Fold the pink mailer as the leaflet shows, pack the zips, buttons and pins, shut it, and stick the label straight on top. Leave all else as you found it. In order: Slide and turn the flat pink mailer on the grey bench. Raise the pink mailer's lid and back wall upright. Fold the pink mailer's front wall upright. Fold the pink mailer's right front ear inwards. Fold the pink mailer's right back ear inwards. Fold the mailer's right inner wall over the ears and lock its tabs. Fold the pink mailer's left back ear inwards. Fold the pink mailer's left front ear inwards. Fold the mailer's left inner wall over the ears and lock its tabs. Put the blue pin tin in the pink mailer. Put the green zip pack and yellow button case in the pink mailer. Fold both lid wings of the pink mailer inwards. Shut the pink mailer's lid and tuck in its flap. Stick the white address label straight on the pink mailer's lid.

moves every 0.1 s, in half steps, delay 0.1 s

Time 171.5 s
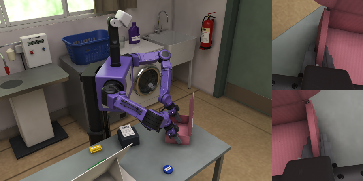C530 R562768548556582489482500402013e513676486 L572766605555583490482500402013e545666673

L503504495500500500494
hold
L503502495
L503500495
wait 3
L503504495500500500508
L503508495
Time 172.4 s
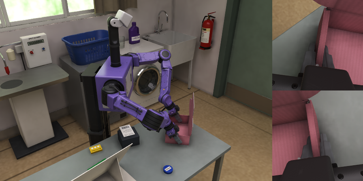C530 R562768548556582489481500402013e513676486 L572766605555583490481500402013e545665673

L503518495
L503528495
L503536495
L501540496
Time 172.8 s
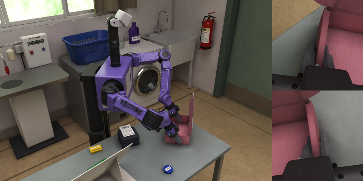C530 R562768548556582489481500402013e513676486 L572767605556582490481501402014e545666673

L502538498
hold
R506504499500500500500 L506504499500500500500
hold
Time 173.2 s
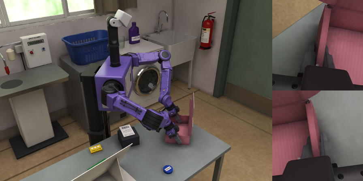C530 R562768548556582489481500402013e513676487 L571768605554583490481501402014e546666672

hold
hold
hold
R500510500500500502500
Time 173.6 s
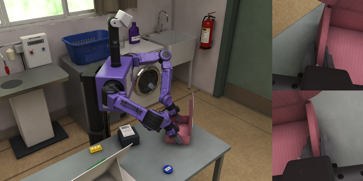C530 R563768548556582489481500402013e513676486 L572768605554584490481501402014e546666672

R498516500
R498518502500498502500
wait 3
L506498499499500494510
L505494497499500494505
